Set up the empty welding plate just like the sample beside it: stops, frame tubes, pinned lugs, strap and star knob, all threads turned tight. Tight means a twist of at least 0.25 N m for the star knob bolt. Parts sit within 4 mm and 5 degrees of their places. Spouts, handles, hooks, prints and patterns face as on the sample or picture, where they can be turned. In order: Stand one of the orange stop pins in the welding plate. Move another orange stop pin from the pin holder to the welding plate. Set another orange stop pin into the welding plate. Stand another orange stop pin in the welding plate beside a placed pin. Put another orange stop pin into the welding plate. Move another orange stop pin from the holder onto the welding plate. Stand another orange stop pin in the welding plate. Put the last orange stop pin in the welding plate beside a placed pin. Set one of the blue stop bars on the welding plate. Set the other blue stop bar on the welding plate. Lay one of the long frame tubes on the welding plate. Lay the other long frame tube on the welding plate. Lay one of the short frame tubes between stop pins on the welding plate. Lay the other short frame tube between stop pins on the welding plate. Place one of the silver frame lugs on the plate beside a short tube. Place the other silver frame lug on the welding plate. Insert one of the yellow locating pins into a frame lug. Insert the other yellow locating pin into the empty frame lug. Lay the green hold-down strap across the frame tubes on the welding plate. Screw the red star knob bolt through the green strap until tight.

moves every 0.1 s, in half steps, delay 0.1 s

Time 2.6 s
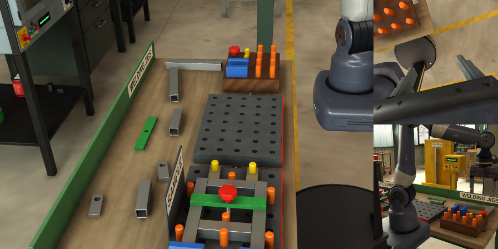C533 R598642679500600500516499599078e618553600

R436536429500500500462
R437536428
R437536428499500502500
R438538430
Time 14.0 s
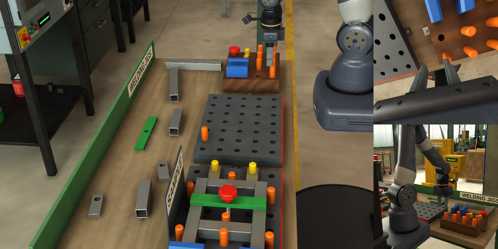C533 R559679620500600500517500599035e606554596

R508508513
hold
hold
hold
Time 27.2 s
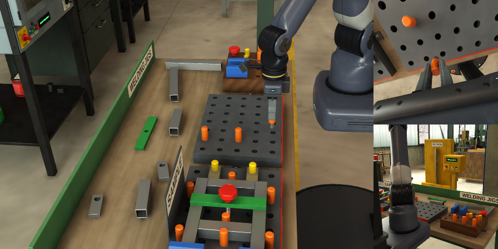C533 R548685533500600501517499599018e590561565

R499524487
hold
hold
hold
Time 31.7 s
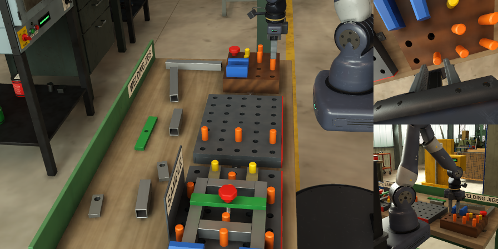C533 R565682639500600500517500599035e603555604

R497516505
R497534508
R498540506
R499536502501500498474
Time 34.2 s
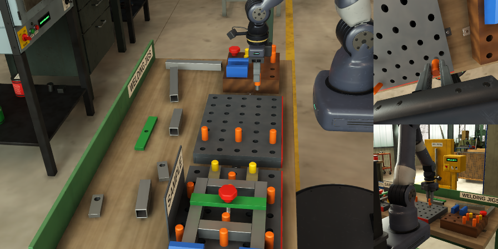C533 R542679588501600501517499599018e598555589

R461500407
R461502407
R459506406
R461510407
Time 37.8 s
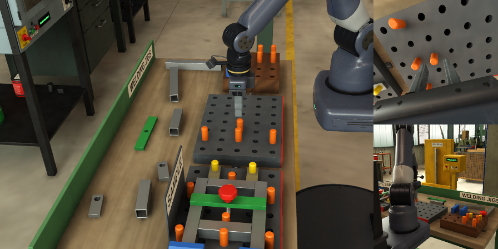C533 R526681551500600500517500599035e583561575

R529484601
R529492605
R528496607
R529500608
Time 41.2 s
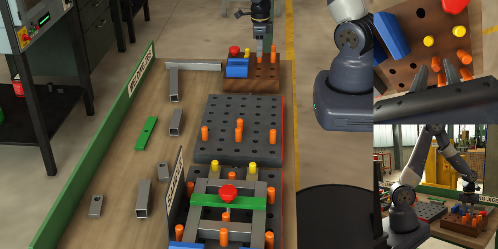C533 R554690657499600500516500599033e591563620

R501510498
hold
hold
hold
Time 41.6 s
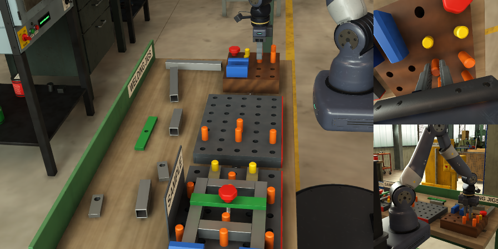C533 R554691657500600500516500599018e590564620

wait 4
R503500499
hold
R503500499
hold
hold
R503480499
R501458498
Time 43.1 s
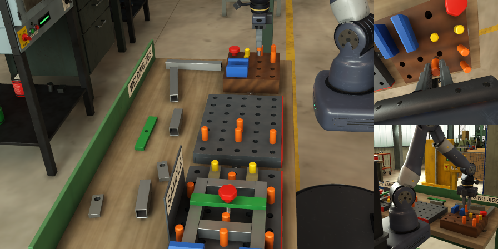C533 R552674651500600500516500599018e599557609

R454460424
R450476417
R449488414
R447494413
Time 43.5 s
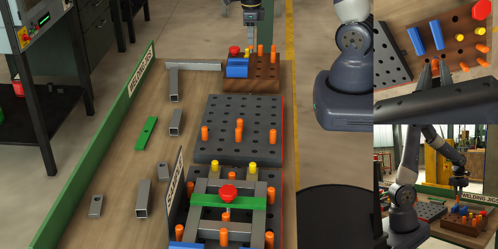C533 R541667634500600500516500599018e599556601

R447498413
R447500413
R447500413
R447500413
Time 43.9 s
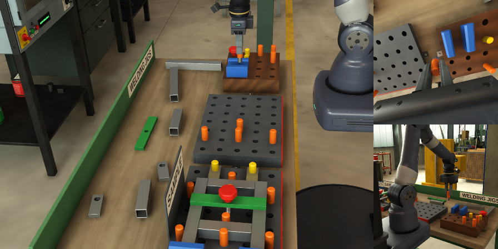C533 R529667614500600500516500599018e595556596

R446500412
R446502414
R446508414
R448516415
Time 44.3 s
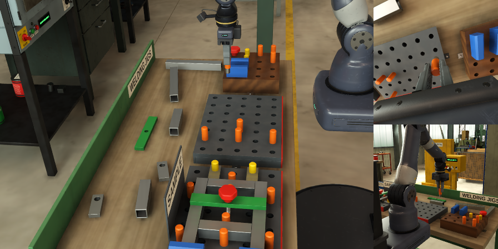C533 R519667597500600500516500599018e589558592

R451528418
R454544424
R464564443
R474576459
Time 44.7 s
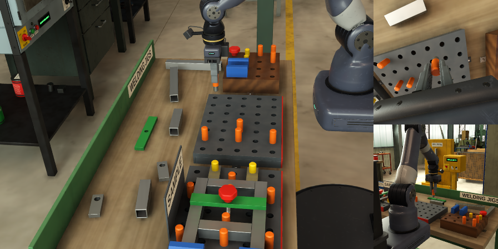C533 R507678578500600500516500599018e574566585

R487566477
R496546492
R502522501
R503506502
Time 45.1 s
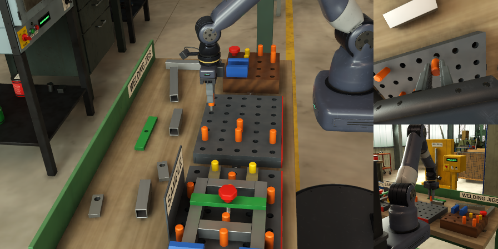C533 R505689575500600500516500599018e567570583

hold
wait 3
R501496503
hold
hold
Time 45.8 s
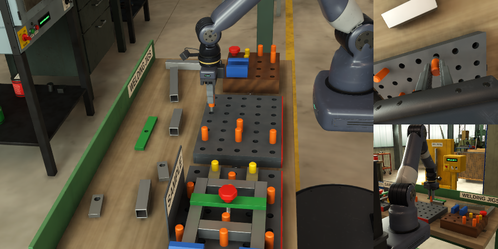C533 R505689575500600500516500599018e567570583

hold
R501506503502500501500
R499514504
R501518503
R501520503
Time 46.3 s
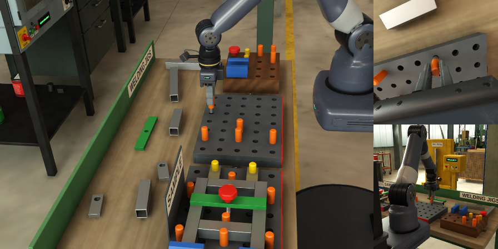C533 R505691576499600500516500599018e566571582

R502522501
R502520501500500500500
R502512501
hold
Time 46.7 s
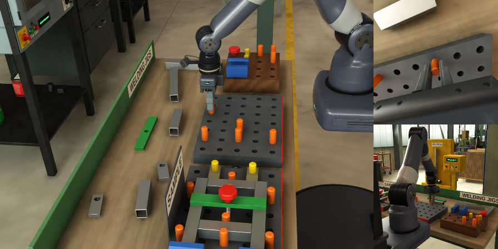C533 R505696576500600500516500599018e562574582

R502498501
hold
R502498501500500500510
R502498501500500500506
hold
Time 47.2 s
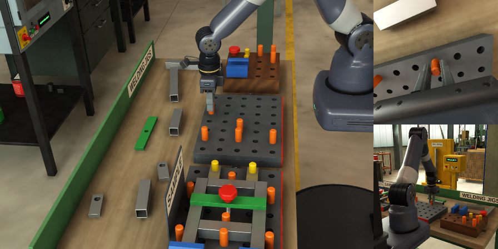C533 R505696576500600500516500599027e562574582

hold
R502496501500500500511
R502476501
R503454502
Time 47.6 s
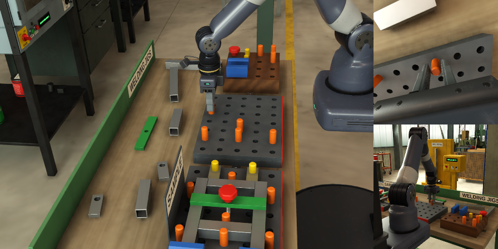C533 R505694576500600501516500599034e564573582

R505440503
R511436509
R530446534
R550464562
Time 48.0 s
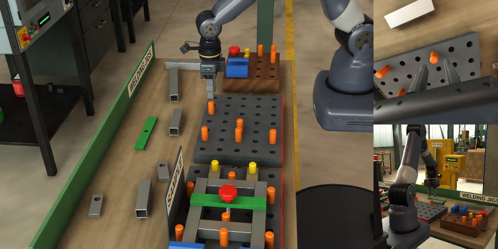C533 R508681579500600501516500599035e572566585

R561480578
R566488585
R568494586
R570498587
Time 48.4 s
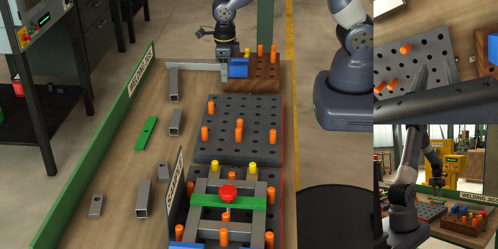C533 R520678595499600500516500599035e581562590

R570500587
R570500587
R568500586
R568498586
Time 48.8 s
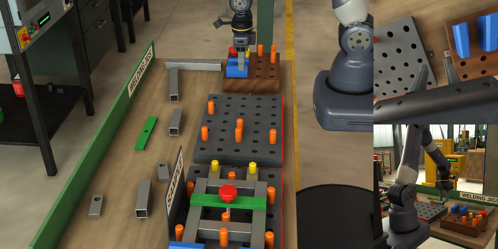C533 R537678616499600500516500599035e593557598

R568498586
R567500587
R567502587
R566502585
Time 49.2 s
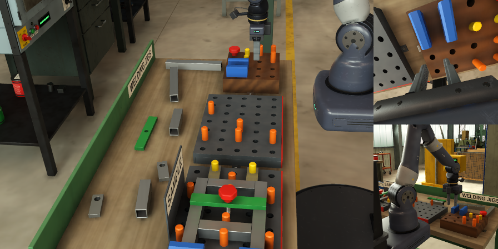C533 R550678633499600500516500599035e598556602

R566504585
R561508581
R548514565
R530518541
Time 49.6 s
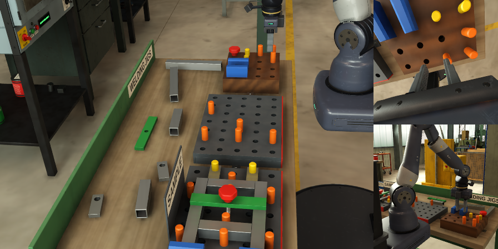C533 R564679650499600500516500599035e602556608

R514512519
R504504508
hold
R500500500
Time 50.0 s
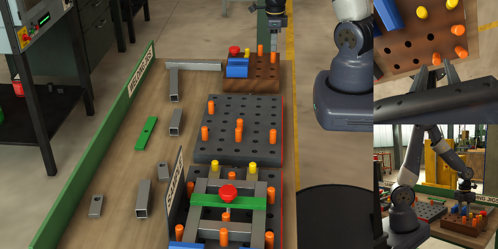C533 R567682654500600501516499599035e602557612

hold
hold
hold
R498500499
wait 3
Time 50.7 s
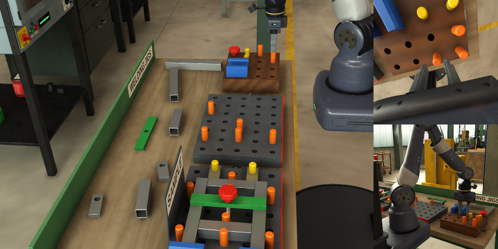C533 R567682654500600501516499599035e602557612

R501518503499502502500
R502536504
R502540504
R502534501500500500474
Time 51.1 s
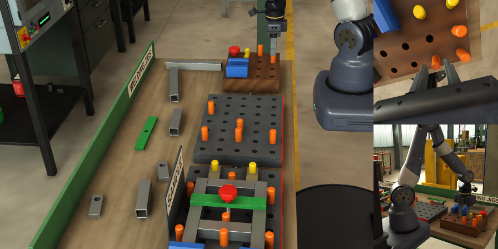C533 R567688655499600500517500599035e598560616

R500522500
R500510500
hold
hold
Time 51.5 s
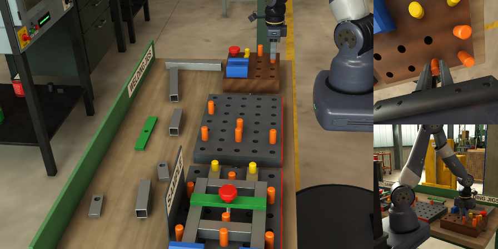C533 R567691655499600500517500598018e597561619

R500482500
R501464498
R499454494
R494456484
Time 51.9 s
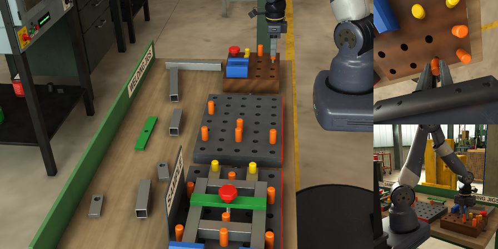C533 R567685654499600500517500598018e600558614

R483468460
R472480434
R462488415
R460494409
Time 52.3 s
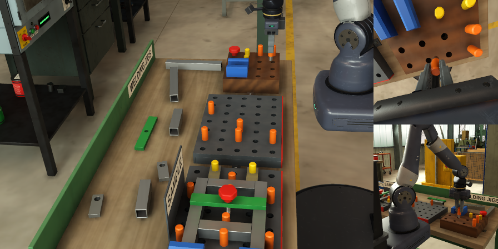C533 R562680644500600501517499598018e602556607

R458498408
R459498406
R459498406
R459498406
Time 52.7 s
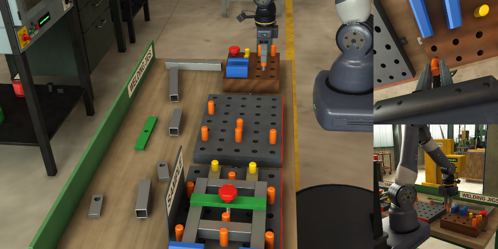C533 R551679621500600501517499599018e601555598

R458500408
R458500408
R456500406
R456500406
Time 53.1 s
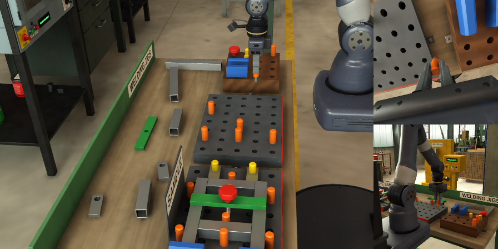C533 R543679602499600501517499599018e599555593

R458504408
R458510410
R457520412
R462530420
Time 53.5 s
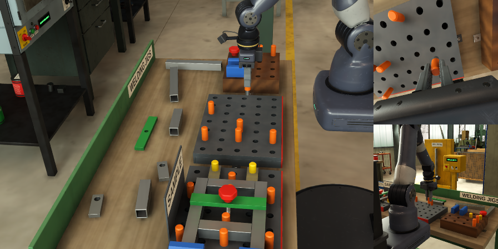C533 R534681582499600501517500599018e591557587

R474536445
R487534472
R496520492
R500506500
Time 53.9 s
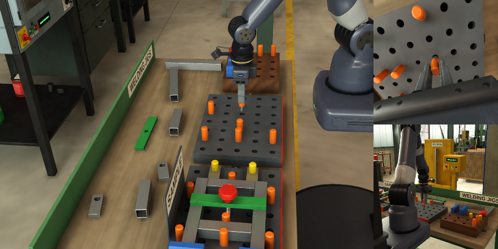C533 R529688572499600500517500599018e581562581

hold
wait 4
R501498503
hold
hold
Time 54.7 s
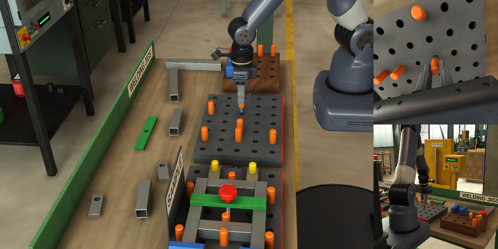C533 R529689572499600500517500598018e581562581

hold
R503506499
R506514499
R506518499
R503520499
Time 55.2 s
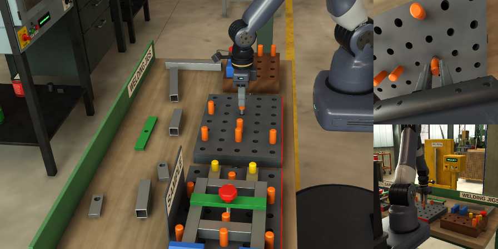C533 R530692572499600500517500599018e579563581

R500522500
R502520501
R502512501502500501500
hold
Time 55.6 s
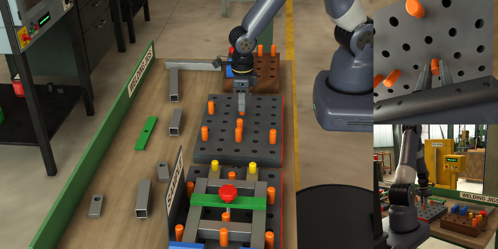C533 R530696571499600500517500599018e575565580

R500500500500500500500
hold
R501500503500500500510
R501500503500500500506
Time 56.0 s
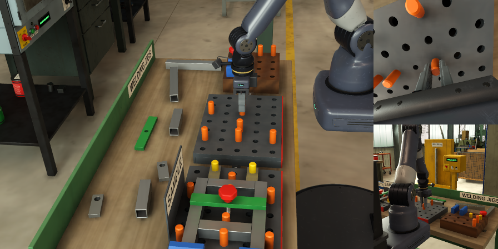C533 R530696571499600501517500599019e575565580

hold
hold
R502496501500500500511
R502478501
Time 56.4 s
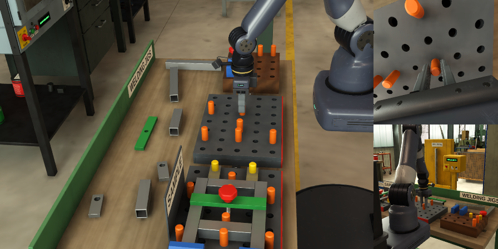C533 R530696572500600501517499599028e575565580

R502456504
R507438519
R512432539
R520446568
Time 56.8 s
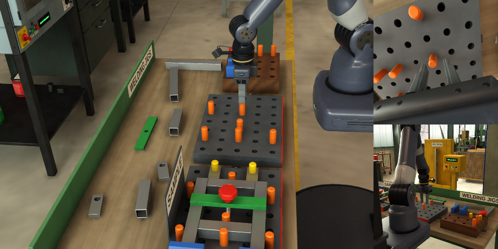C533 R531683576499600501517500599035e586559584

R525466589
R529482601
R528490602
R529496605
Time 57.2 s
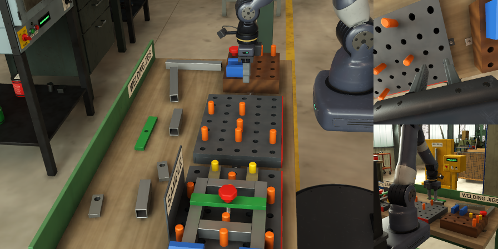C533 R537678597499600500517500599035e594556591

R528500602
R528500602
R528500602
R527500604
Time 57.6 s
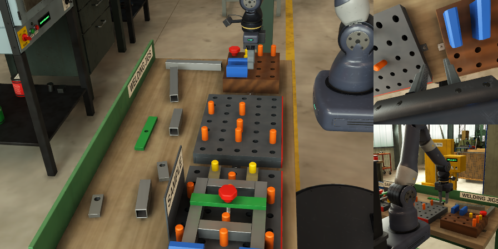C533 R543678619499600500517500599035e597556598

R527500604
R527500604
R529500605
R527502604
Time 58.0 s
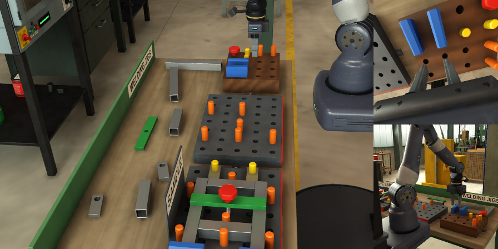C533 R549678642499600500517500599035e597557607

R527504604
R527506604
R525510596500498500500
R519516573
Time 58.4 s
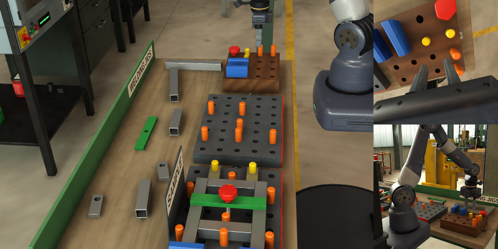C533 R555679664499600500517500599035e596561618

R511518548
R505510522
hold
R500500500
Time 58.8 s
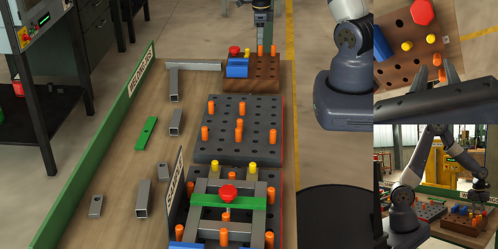C533 R557682671499600500516500599035e595563623

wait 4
R499500497
hold
hold
hold
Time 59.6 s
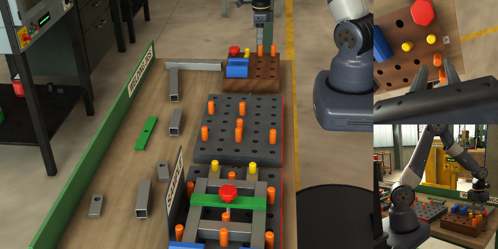C533 R557682671499600500516500599035e594563623

R503516502501502498500
R506532506
R504540505
R502534501500500500474
R500522500
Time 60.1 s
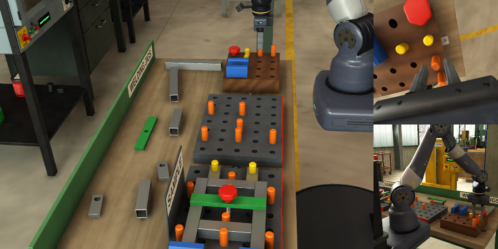C533 R557689672500600501517499599033e591566627

R500510500
hold
hold
hold
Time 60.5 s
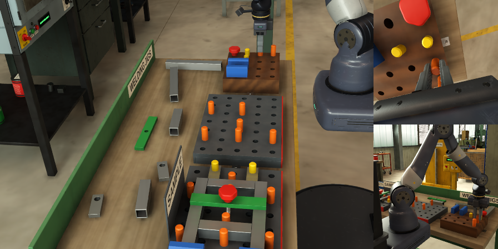C533 R557691672500600500517499599018e591567628

R501482498
R501462498
R502452494
R500454486
R500466457
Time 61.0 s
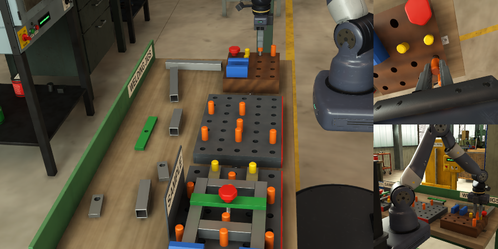C533 R557684671500600501517499599018e593564624

R499478425
R498488405
R498494398
R499496396
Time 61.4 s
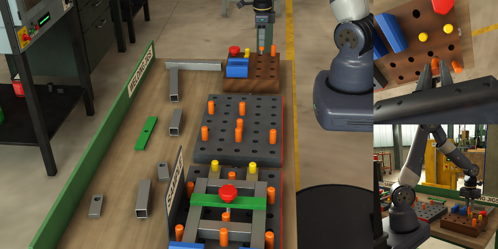C533 R557679654500600501517499599018e598558610

R500498395
R497500395
R497500395
R496500397
